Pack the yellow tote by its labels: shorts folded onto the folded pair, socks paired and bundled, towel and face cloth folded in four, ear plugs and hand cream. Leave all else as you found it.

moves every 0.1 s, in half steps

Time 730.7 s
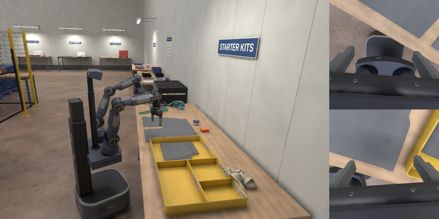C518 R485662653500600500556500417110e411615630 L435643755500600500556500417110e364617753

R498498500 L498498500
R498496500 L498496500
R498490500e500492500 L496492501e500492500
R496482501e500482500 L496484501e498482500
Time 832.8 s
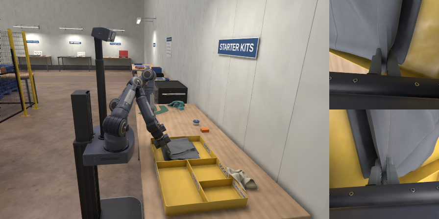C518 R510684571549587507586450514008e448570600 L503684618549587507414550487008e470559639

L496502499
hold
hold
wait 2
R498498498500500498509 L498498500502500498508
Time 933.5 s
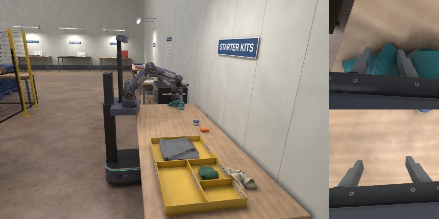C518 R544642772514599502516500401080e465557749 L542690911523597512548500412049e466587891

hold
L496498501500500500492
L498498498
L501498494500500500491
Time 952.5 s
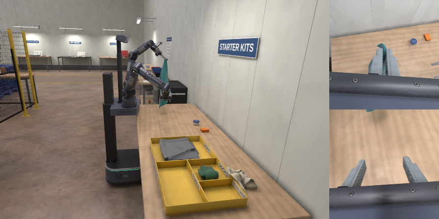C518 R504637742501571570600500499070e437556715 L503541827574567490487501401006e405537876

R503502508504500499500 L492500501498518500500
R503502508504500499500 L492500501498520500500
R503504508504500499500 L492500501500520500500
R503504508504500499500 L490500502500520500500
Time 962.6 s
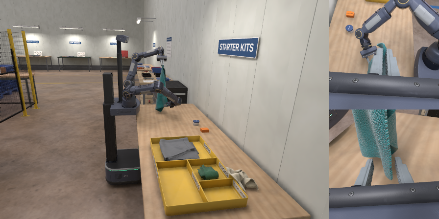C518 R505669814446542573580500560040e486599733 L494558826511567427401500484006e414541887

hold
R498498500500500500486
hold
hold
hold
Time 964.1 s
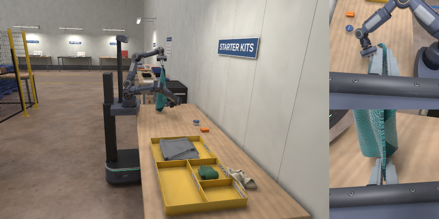C518 R506669814446542573580500560007e486599733 L494558826511567427401500484006e414541887

hold
R498498500500500500497
hold
hold
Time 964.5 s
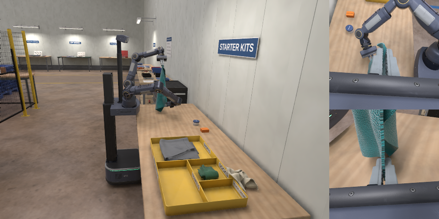C518 R506669814446542573580500560004e486599733 L494558826511567427401500484006e414541887

hold
hold
hold
R498500498500500500490
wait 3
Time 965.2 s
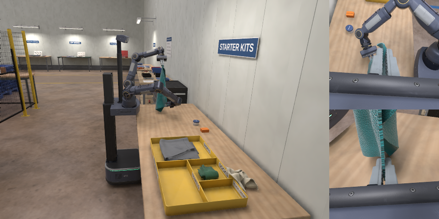C518 R506669814446542573580500560004e486600733 L494558826511567427401500484006e414541887

hold
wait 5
R498496498498500498500 L496500503
R497494496 L497500507
R498492490497502496500 L496500513
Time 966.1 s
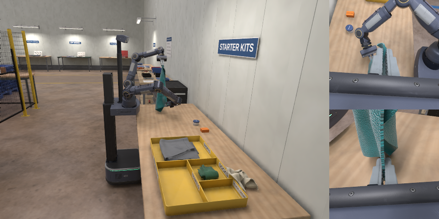C518 R506668814446543572580500560004e485598732 L494558827511567427401500484006e414541887

R499490484495504497500 L495502519502500500500
R500486478493504495500 L492504528
R502484475491504495500 L491504534502500500500
R501480471489506494500 L492506540504500499500
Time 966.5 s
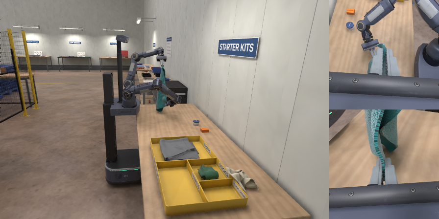C518 R506666809450548572582500557004e482593730 L493559833512568428401500484005e412541888

R501476467487508492500 L493510542
R502474465487508492500 L493512542504500501500
R502472465487508492500 L491512544
R501472467489506492500 L493512542504502499500
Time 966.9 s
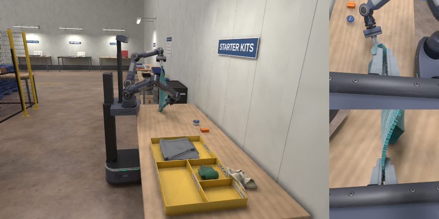C518 R507660802457558569585501552004e476583727 L492562842511570430401500484005e410541890

R501470469489506492500 L493512542
R501472471487508492500 L492512540504500501500
R501470471487508492500 L494514537
R499468472487508494500 L494516537504500501500
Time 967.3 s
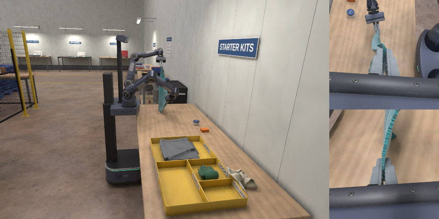C518 R508654795465567565588500547004e469573726 L492565851511572431401500485005e409541891

R501466471487508494500 L494516537504500501500
R500466474487508494500 L494518537504500499500
R500464474487508494500 L494520537504500499500
R500464474487506494500 L494522535504500501500
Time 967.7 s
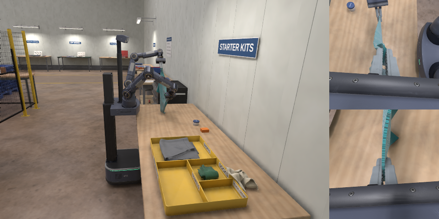C518 R508647789472575560591500542004e462564726 L491569859511574433401500485005e408542892

R500462474485506494500 L493522534504500501500
R500462476485508494500 L495522533
R498460476487508494500 L495524533504500499500
R498460478487508494500 L495526531
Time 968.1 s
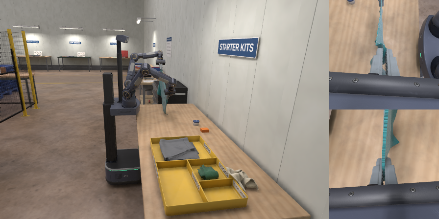C518 R508639783479582553593501537004e454557728 L490575866510576435401500485005e407542893

R499458480487508494500 L497524529504500501500
R497458484485508494500 L496524527504500501500
R497458484485508494500 L496526525504500499500
R498456488485508496500 L496528525504500499500
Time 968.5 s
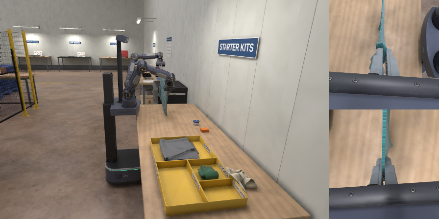C518 R508630779485588545595500531004e447551730 L490581872510577437401500485005e407542894

R498456488485508496500 L498528525504500501500
R496456488485508496500 L498530523504500501500
R496456488485508496500 L497530521504500499500
R496454488485508496500 L497530521504500499500
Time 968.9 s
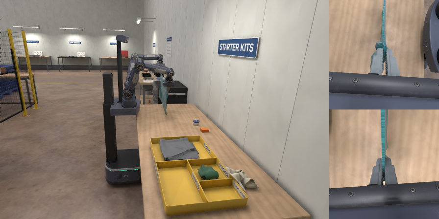C518 R508620777490593535597501525004e441547733 L490587877510579439401500485005e408543895

R496452488485508496500 L497532519504500501500
R496454488485508496500 L499532518504500501500
R496454490487506496500 L499532518504500501500
R497456492488506498500 L498530514504500501500
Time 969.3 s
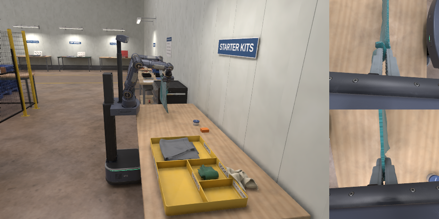C518 R508610775495597525598500520004e437545734 L490595881509581441401499485005e409543896

R497462494489506498500 L500524510504500499500
R497470496491504497500 L499520508
R495476497494504499500 L497516507502500500500
R495482497 L499510504
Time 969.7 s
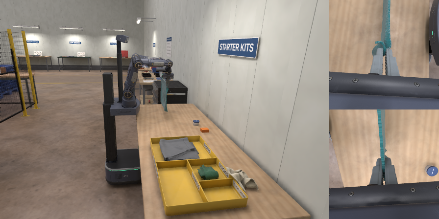C518 R508603774497598519599500516004e436544736 L490600883509582443401500485005e410543896

R498488498498502498500 L498504502
hold
L496500501
hold
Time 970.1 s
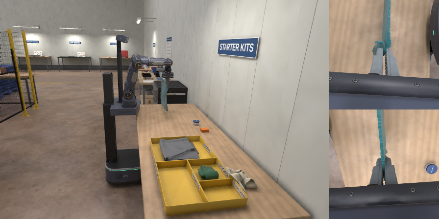C518 R508602774498598517599500515004e435544736 L490601883509582443401500485005e410544896

hold
L498498500
L498498500502500500500
hold
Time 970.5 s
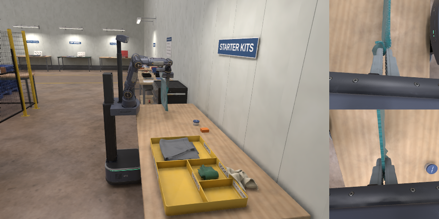C518 R508602774498598517599500515004e435544736 L490601884509582443401500485005e410544896

hold
hold
hold
hold
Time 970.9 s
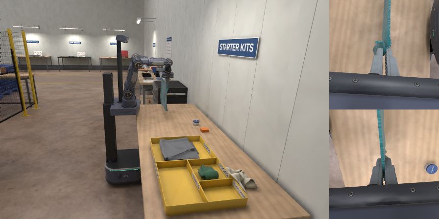C518 R508602774497598518599500516004e435544736 L490601883509582444401500485005e410544896

hold
hold
hold
hold
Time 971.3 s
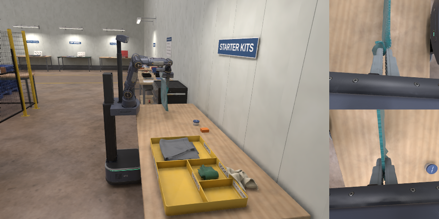C518 R508602774498598518599500516004e435544736 L490601883509582444401500485005e410544896

hold
hold
hold
hold
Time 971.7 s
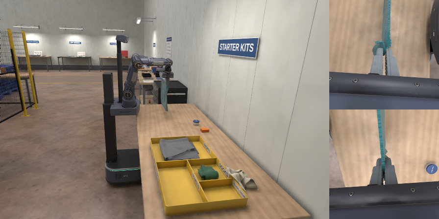C518 R508602774498598518599500516004e435544736 L490601883509582444401500485005e410544896

hold
hold
hold
hold
R498502500 L498494498
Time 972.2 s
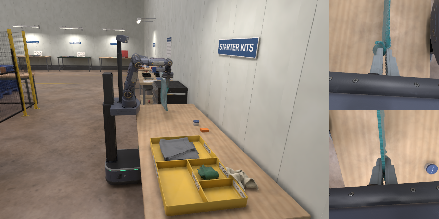C518 R508602774498598518599500516004e435544736 L490601883509582444401500485005e410544896

R496506503 L497490496
R496508503 L497490494
R496506503 L499490496
R498504502
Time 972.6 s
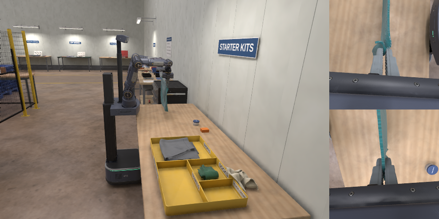C518 R507603775498598517599500515004e435544736 L490599883509582444401500485005e410543896

L498496498
hold
hold
hold
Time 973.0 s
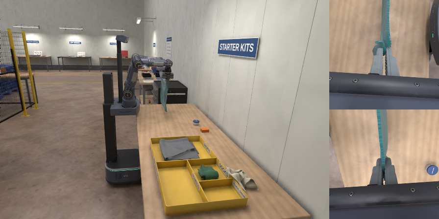C518 R507604775498598518599500515004e436544736 L490599883509582444401500485005e410543896

hold
R498498498 L500500498
R497498496 L499500496
hold
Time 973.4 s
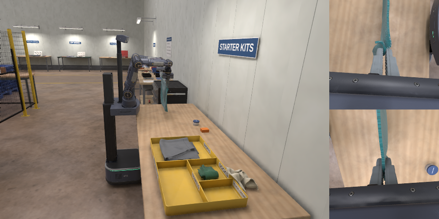C518 R507604775498598518599500516004e436544736 L491599882509582444401500485005e410543896

hold
hold
hold
B499498500
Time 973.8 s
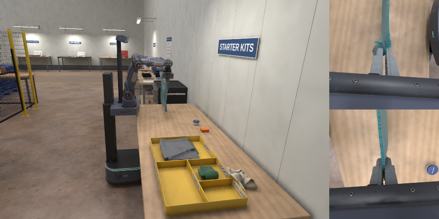C518 R507604774497598518599500515004e436544736 L491599882509582444401500485005e410543896

B498491500
B496481500
L497496492500500500500 B494472500
B491463500
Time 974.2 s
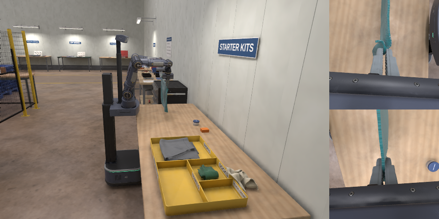C518 R507604767497598517599500516004e435544728 L490599875509582443401500485005e409543888

B489455499
B488448499
B488444500
B486439500
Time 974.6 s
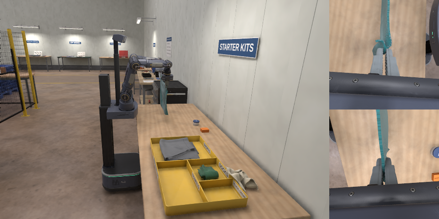C518 R505604744498598517599500515004e433544705 L488599852509582443401500485005e408543865

B485437499
B485434499
B485435500
L500500502 B485435500
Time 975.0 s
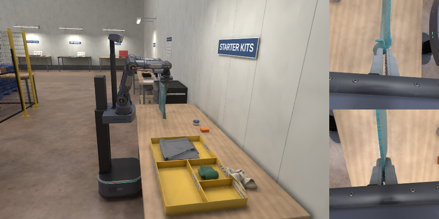C518 R503604714498598518599500515004e431544676 L487599822508582443401500485005e406543836

B486438499
B487443499
B488447500
B489453500
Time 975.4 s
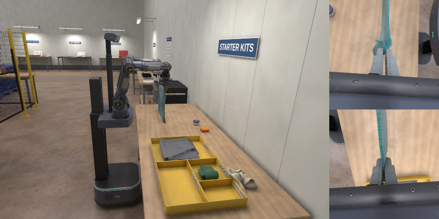C518 R501604687498598518599500515004e429544649 L485599795508582444401500485005e404543809

B491462500
R497498507 B493469500
B495478500
B497488500
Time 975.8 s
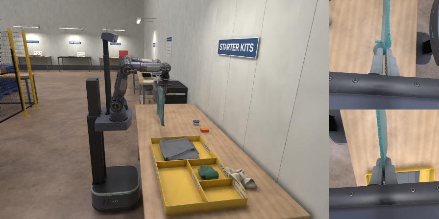C518 R500604673498598518599500515004e428544635 L484599780508582444401500485005e403543795

hold
hold
hold
hold
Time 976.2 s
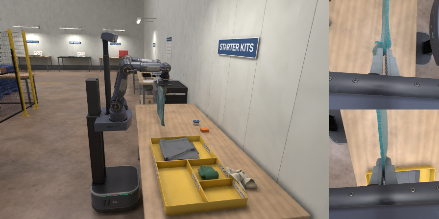C518 R500604673498598517599500515004e428544634 L484599780508582443401500485005e403543794

hold
hold
hold
hold
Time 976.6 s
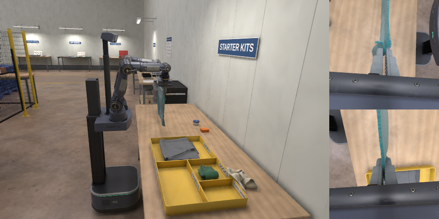C518 R500604672498598518599500515004e428544634 L484599780508582443401500485005e403543794

hold
hold
hold
hold
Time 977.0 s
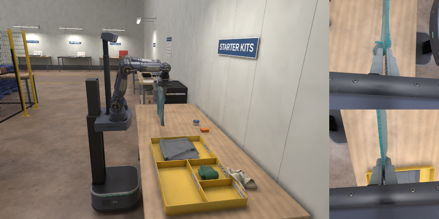C518 R500604672498598518599500515004e428544634 L484599780508582443401500485005e403543794

hold
hold
hold
hold
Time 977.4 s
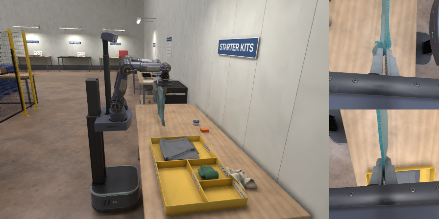C518 R500604672498598518599500515004e428544634 L484599780508582443401500485005e403543794

hold
hold
hold
hold
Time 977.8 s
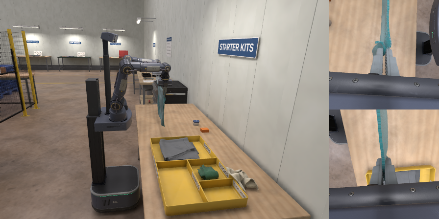C518 R500604672498598518599500515004e428544634 L484599780508582443401500485005e403543794

hold
hold
hold
hold
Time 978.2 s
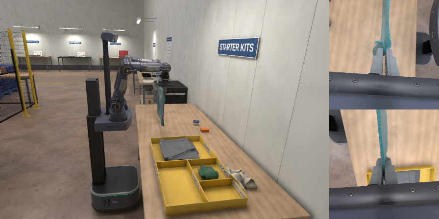C518 R500604672498598518599500515004e428544634 L484599780508582443401500485005e403543794

hold
hold
hold
hold
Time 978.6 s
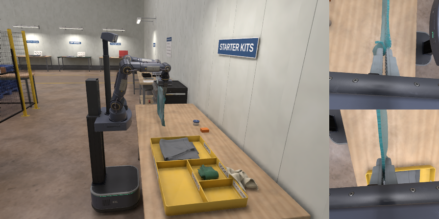C518 R500604672498598518599500515004e428544634 L484599780508582443401500485005e403543794

hold
hold
hold
hold
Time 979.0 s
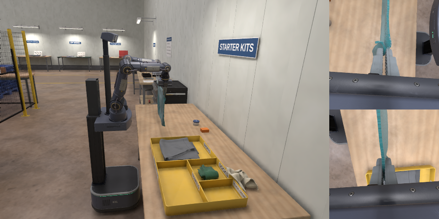C518 R500604672498598518599500515004e428544634 L484599780508582443401500485005e403543794

hold
hold
hold
hold
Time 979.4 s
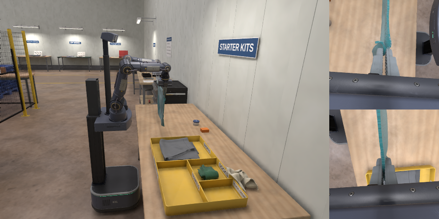C518 R500604672498598518599500515004e428544634 L484599780508582443401500485005e403543794

hold
hold
hold
hold
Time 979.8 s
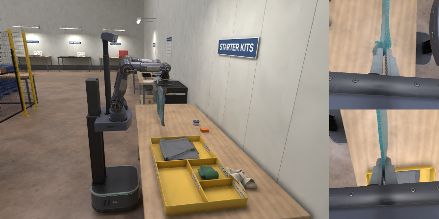C518 R500604672498598518599500515004e428544634 L484599780508582443401500485005e403543794

hold
hold
R500498500 L500498500
R504500499 L504498499
R508500501500500498500 L508500501500500498500
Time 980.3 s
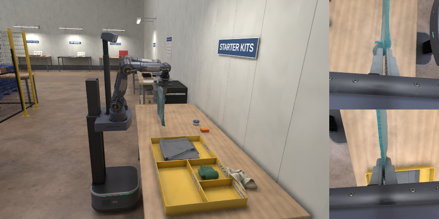C518 R500604672498598518599500515004e429544634 L484599780509582443401500485005e404544794

R514500502 L512502502
R521500503502500498500 L519502505502500498500
R525502504501500496500 L525504504501500496500
R529506505 L529506503
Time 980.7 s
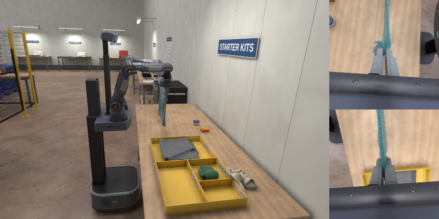C518 R505604673499598518599498515004e432545635 L489600781510582444401502485005e407545795

R534506507501502494500 L532508507501500496500
R539510506501502494500 L538512508501500494500
R539512506501500494500 L540514508501498494500
R539516506501500494500 L539518506501498494500
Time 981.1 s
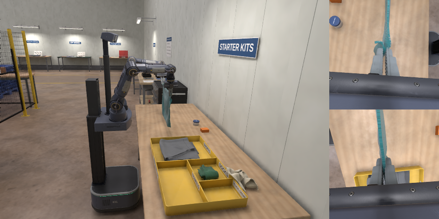C518 R514607675503598518599494515004e439548636 L498603783513582444401506485005e414547796

R539520506501500492500 L537520506501500494500
R537520506501500492500 L535520506501500492500
R535522504501500492500 L534522507501500492500
R531522505501500494500 L530524507501498494500
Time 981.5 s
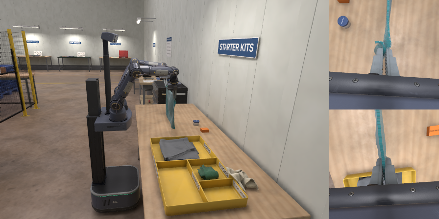C518 R523612676508598519598489515004e445551637 L506608784517581445402511485005e420551797

R529524503501500494500 L529526505501498494500
R527528504501500494500 L527530504501500494500
R527534502501502494500 L525534504501500496495
R525540502 L525540504501500496500
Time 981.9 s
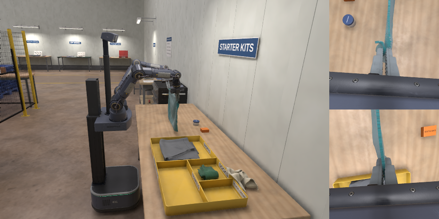C518 R530619677512597519598485515004e449554638 L513615785521581445402515485005e425554798

R523542502501500496500 L523542502501500496500
R515538504 L514538502501500496500
R504530501501500496500 L504530501499500496500
R488522498501500494500 L488522498499500496500
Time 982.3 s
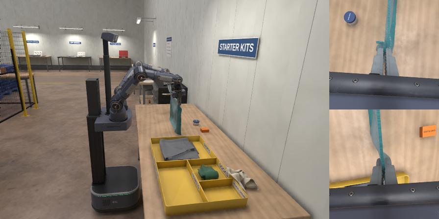C518 R533627678514597520597483515004e453556638 L517623786523581445403517485003e429557800

R473516494 L473516496501498496500
R458512493 L459510495
R448510492500500498500 L450510492502500498500
R446508493 L446510491
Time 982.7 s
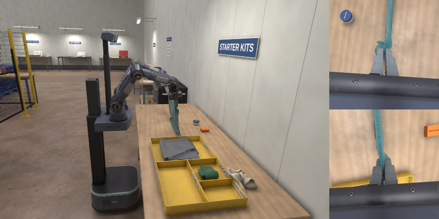C518 R525631676516597520597481515004e446552635 L509627784525580446403520484003e422553800

R446510491502500498500 L444512491500500498500
R450514492502500498500 L450514492500500498500
R452516494 L454516493500502498500
R458518493500500498500 L459518495502502498500
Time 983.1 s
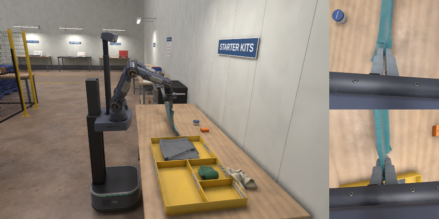C518 R515634675518596520597479515004e438548633 L498630783526580446403521485003e413549800

R460522492 L459522495
R463522494502500498500 L461522494500500498500
R463524494 L463524494
R463526494500500498500 L463526494
